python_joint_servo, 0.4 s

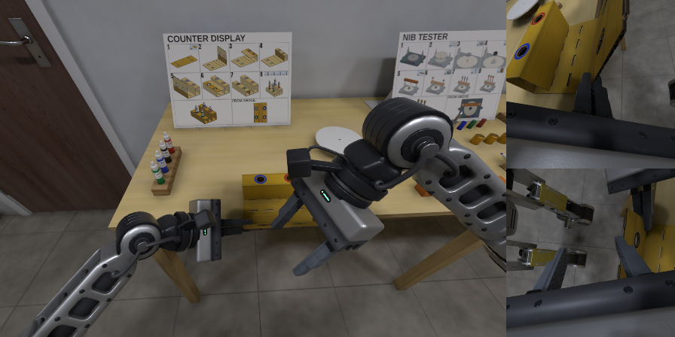R joints 46 37 -44 135 -90 97 -26, 267 -57 901, -17 48 -86, 94 35 0, 66. L joints -1 27 -26 126 -126 55 -70, 357 16 797, 36 -80 -48, -84 -5 -54, 2. Torso joints 330. Base. Head 0 45. Camera 121 0 1206, 71 0 -70, 0 -100 0
right.servo_j([0.807, 0.644, -0.761, 2.355, -1.578, 1.692, -0.453])
right.gripper.move(0.066)
left.servo_j([-0.021, 0.470, -0.461, 2.200, -2.196, 0.969, -1.216])
left.gripper.move(0.002)
torso.move(0.330)
base.move(0.000, 0.000, 0.000)
head.move(0.001, 0.780)

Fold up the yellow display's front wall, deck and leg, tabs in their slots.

right.servo_j([0.763, 0.654, -0.797, 2.361, -1.631, 1.671, -0.491])
left.servo_j([0.025, 0.460, -0.455, 2.176, -2.153, 1.047, -1.141])
left.gripper.move(0.000)
